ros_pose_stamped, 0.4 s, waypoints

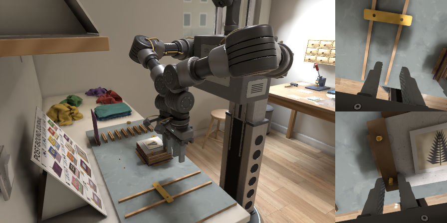R 419 66 884, 0 0 -100, 0 -100 0, 23. L 456 225 947, 0 0 -100, 0 -100 0, 31. Base. Camera 790 785 1371, -43 -83 -36, -88 47 -1
right_pose: {position: {x: 0.4191, y: 0.0658, z: 0.8838}, orientation: {x: 1.000, y: -0.001, z: 0.001, w: 0.002}}
right_gripper: {position: 0.0228}
left_pose: {position: {x: 0.4562, y: 0.2250, z: 0.9473}, orientation: {x: 1.000, y: 0.002, z: 0.002, w: 0.001}}
left_gripper: {position: 0.0308}
base: {forward: 0.0000, left: 0.0000, turn_left: 0.000}

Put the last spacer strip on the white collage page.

right_pose: {position: {x: 0.4190, y: 0.0658, z: 0.8837}, orientation: {x: 1.000, y: -0.001, z: -0.001, w: 0.000}}
right_gripper: {position: 0.0378}
left_pose: {position: {x: 0.4555, y: 0.2256, z: 0.9466}, orientation: {x: 1.000, y: 0.002, z: 0.002, w: 0.001}}
left_gripper: {position: 0.0338}
base: {forward: 0.0000, left: -0.0001, turn_left: -0.001}
